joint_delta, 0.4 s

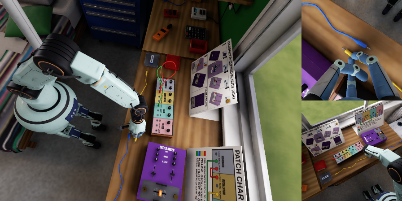R joints 2 34 100 -31 42 -69, 497 -102 901, 0 -35 -94, -1 94 -35, 13, tips 0 27 101, 7 3 146, -8 3 146. Torso joints 280. Base. Camera 555 -274 1759, -1 43 -90, 98 17 6

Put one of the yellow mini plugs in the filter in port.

R520481498512511466488t500500500i491498496m510500496 B500500500
